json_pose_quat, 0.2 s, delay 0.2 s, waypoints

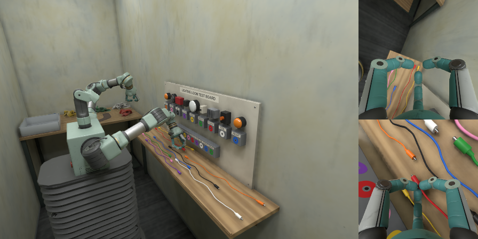R 586 -68 32, 13 -57 -81, -18 79 -59, 5, tips 0 -10 130, 11 5 131, -9 4 132. L 436 482 286, 29 51 -81, 40 71 58, 21, tips 0 19 133, 16 -9 133, -16 -9 133. Base. Camera -1 -1140 640, 44 84 -31, 88 -48 -4
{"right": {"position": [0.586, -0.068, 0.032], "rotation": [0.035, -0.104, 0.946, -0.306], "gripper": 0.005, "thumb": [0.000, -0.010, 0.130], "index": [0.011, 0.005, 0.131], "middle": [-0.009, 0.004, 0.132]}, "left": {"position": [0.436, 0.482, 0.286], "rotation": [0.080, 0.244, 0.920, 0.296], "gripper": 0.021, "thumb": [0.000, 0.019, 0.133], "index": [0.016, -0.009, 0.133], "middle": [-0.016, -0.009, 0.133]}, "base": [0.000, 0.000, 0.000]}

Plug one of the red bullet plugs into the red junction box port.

{"right": {"position": [0.586, -0.067, 0.040], "rotation": [0.036, -0.105, 0.946, -0.306], "gripper": 0.000, "thumb": [0.000, -0.005, 0.128], "index": [0.001, 0.000, 0.125], "middle": [0.000, 0.000, 0.126]}, "left": {"position": [0.436, 0.483, 0.286], "rotation": [0.077, 0.243, 0.922, 0.291], "index": [0.017, -0.009, 0.133]}, "base": [0.000, 0.000, 0.001]}
